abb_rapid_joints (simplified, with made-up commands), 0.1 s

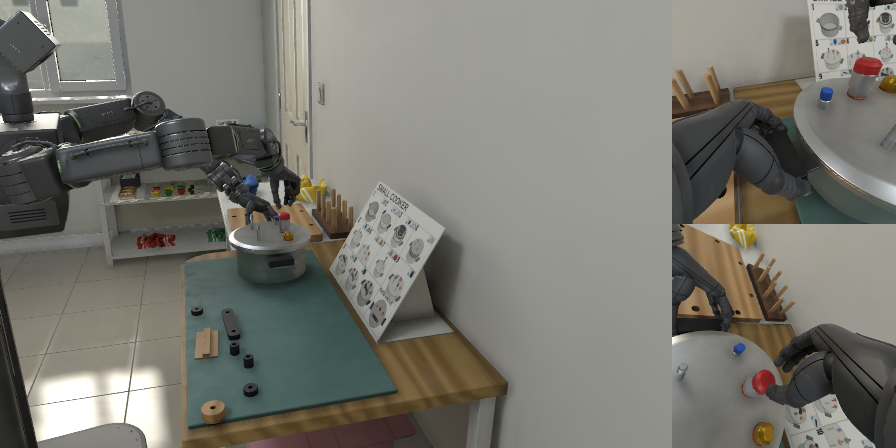R joints 104 28 -110 82 88 -44 28, 636 -71 199, 0 0 -100, 86 51 0, 23, tips 12 23 105, 20 57 106, 5 59 106, -8 34 56, -17 33 50. L joints 103 26 -141 83 63 7 100, 615 59 92, -10 -64 -77, -99 16 0, 60, tips 13 -2 104, 17 -74 105, 3 -75 105, -11 -76 102, -23 -77 91. Torso joints 707. Base. Camera 184 -1386 624, 40 86 -33, 91 -42 0
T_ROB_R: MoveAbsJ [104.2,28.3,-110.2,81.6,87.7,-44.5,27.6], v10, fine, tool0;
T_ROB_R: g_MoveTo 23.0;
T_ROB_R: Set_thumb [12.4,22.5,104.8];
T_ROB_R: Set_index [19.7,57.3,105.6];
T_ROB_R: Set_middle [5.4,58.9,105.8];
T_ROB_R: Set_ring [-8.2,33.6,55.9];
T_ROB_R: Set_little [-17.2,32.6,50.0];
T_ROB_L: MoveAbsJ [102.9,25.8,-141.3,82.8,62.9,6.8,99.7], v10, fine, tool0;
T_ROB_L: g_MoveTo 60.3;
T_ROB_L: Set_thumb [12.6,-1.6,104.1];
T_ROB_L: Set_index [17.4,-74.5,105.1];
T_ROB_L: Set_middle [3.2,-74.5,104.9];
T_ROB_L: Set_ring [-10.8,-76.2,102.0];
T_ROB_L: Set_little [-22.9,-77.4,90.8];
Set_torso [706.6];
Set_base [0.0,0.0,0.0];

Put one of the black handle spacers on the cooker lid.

T_ROB_R: MoveAbsJ [104.1,28.2,-110.2,81.5,87.8,-44.6,27.4], v10, fine, tool0;
T_ROB_R: g_MoveTo 20.4;
T_ROB_R: Set_thumb [12.4,22.3,104.1];
T_ROB_R: Set_index [19.7,56.5,105.5];
T_ROB_R: Set_middle [5.4,55.3,105.1];
T_ROB_R: Set_ring [-8.3,33.6,56.2];
T_ROB_R: Set_little [-17.6,32.5,49.3];
T_ROB_L: MoveAbsJ [102.8,25.9,-141.3,82.9,62.9,6.8,99.6], v10, fine, tool0;
T_ROB_L: g_MoveTo 45.4;
T_ROB_L: Set_thumb [12.1,-5.9,104.5];
T_ROB_L: Set_index [17.4,-71.2,105.2];
T_ROB_L: Set_middle [3.2,-73.1,106.0];
T_ROB_L: Set_ring [-10.0,-76.6,101.9];
T_ROB_L: Set_little [-22.8,-77.5,91.1];
